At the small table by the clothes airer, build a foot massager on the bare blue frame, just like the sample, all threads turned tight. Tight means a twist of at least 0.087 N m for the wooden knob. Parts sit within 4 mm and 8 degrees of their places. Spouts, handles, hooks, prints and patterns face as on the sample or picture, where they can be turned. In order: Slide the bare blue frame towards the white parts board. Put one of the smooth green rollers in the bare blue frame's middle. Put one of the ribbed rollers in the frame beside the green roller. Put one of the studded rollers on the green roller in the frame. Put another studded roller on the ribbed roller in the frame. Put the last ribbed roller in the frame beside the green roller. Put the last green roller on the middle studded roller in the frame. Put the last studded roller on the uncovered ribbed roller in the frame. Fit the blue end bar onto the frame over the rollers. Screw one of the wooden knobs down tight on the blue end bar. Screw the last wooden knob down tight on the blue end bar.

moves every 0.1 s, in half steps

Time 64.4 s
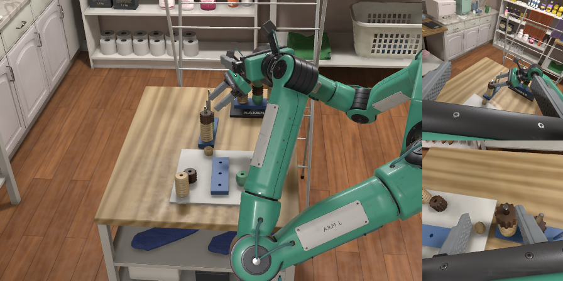C535 R495740640424562480474500597061e619749645 L516649549460520590591498541110e516710446

R476462404499494506500e462504469
R470474397499494505500e459508460
R469490395499496505500e462512453
R470504397497496507500e467516450
R472516397497494507500e472520447
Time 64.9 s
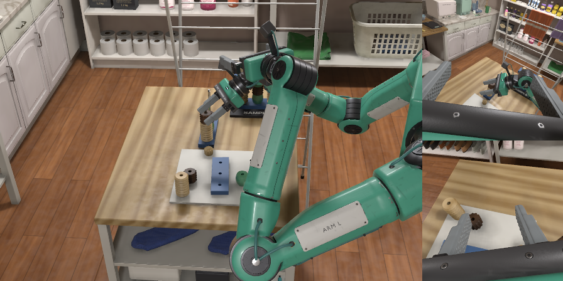C535 R487736615422558476470500595061e610752634 L516649549460520590591497541110e516710446

R472526400499494506500e477520444
R471536403499496506500
R472540405499496506500
R476540411499496506500
R479538424499496506500
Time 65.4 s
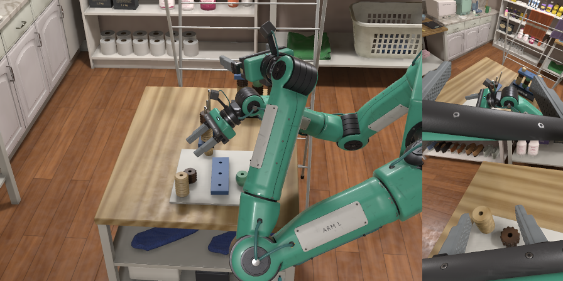C535 R478747586420553471466500594061e605757619 L516649549460520590591497541110e516710446

R486530443498498504500
R492520465
R497508483499498503500
hold
R503498501500500500500
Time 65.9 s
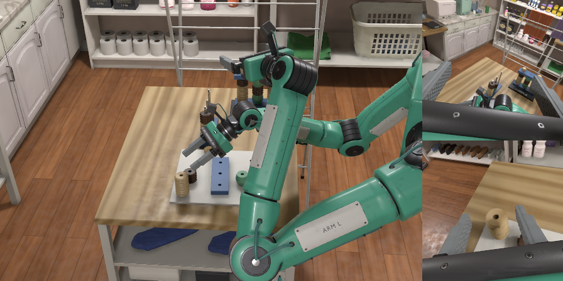C535 R476751580420551470464500593061e604758613 L516649549460520590591497541110e516710446

hold
hold
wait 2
R502496503
R503496505
hold
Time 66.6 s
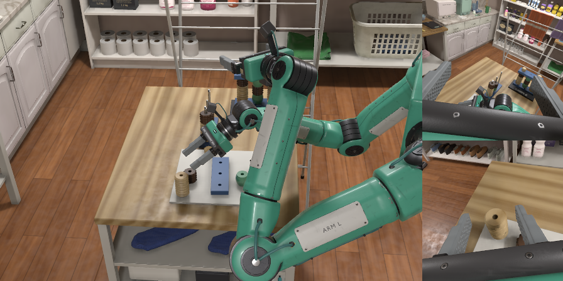C535 R476751580420552470465500594061e604758614 L516649549460520590591497541110e516710446

hold
hold
R493518497
R484538493
R479550489
R477554489e492502475
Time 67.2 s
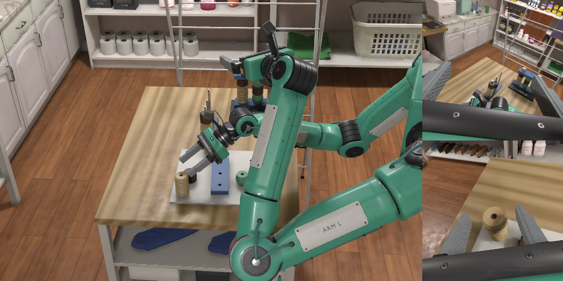C535 R472758579420552470465500594061e604759612 L516649549460520590591497541110e516710446

R480548491
R486536492
R492524498
R497514499
R500504500
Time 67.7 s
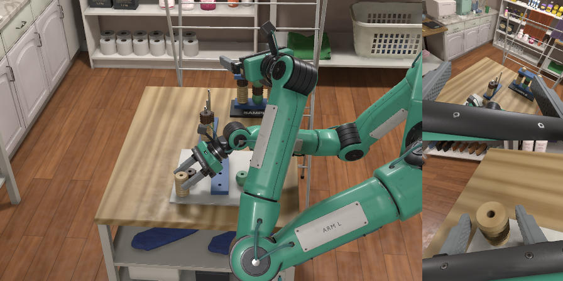C535 R468768577420551470465500594061e602759608 L516649549460520590591497541110e516710446

hold
hold
R503498501500500500467
hold
hold
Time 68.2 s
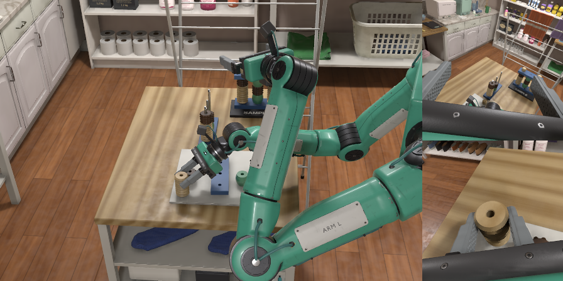C535 R468768577420552470465500594040e602759608 L516649549460520590591497541110e516710446

hold
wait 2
R504470502
R504440507498502501500
R507422526500504500500
R512416547500506500500
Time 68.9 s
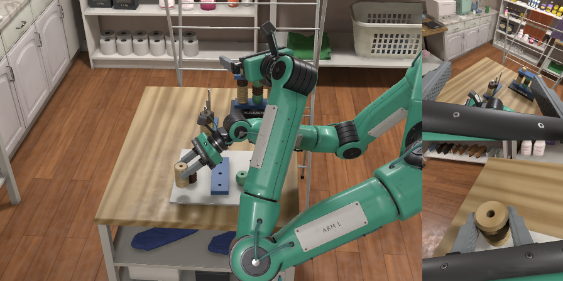C535 R468758579419552471466500594039e601757610 L516649549460520590591497541110e516710446

R514416562500508500500
R516422568500510500500
R517424574500512500500
R519426573498512501500e494482529
R519430577498512501500e495482531
